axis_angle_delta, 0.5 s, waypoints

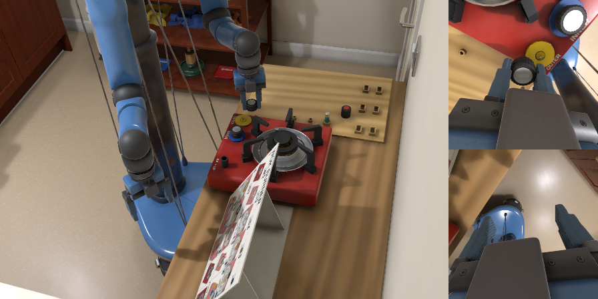R 402 -487 146, 4 -3 -100, -34 -94 2, 94. L 385 6 130, 5 -4 -100, -77 -64 -1, 36. Base. Camera 1166 -1031 1259, -46 52 -71, 80 60 -8

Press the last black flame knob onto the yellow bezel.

right position: 0.0 0.0 0.0
left position: -1.8 -2.7 -2.3; rotation: -0.06 0.03 1.00 10.8; gripper: 2.7
base: 0.0 0.0 0.0
